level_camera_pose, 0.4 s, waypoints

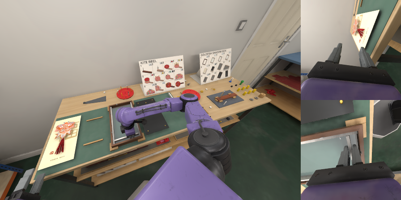R -117 602 288, 1 100 -1, 33 -1 -94, 13. L -509 549 78, -33 12 94, 4 99 -11, 54. Base. Head -43 45. Camera 623, 0 71 71, 100 0 0
R471650322501600499533499406013 L373637270467512594504599489054 B500500500 E500500

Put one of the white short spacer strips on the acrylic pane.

R470645322
